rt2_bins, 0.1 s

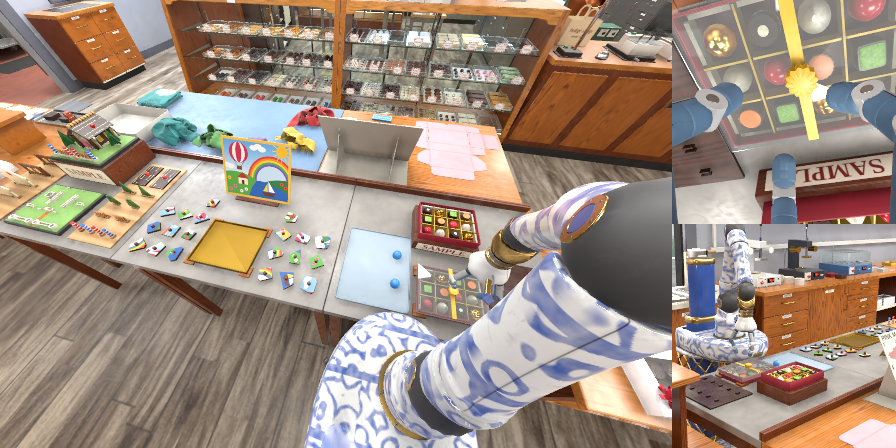R 342 -139 107, 1 -3 -100, 68 73 -1, 61, tips 0 -38 147, 34 20 147, -33 19 147. Base. Camera 12 169 713, 59 14 -80, 23 -97 0

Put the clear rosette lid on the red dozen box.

0 127 116 136 129 129 128 146 128 128 128 128 128 128 128 128 128 128 128 128
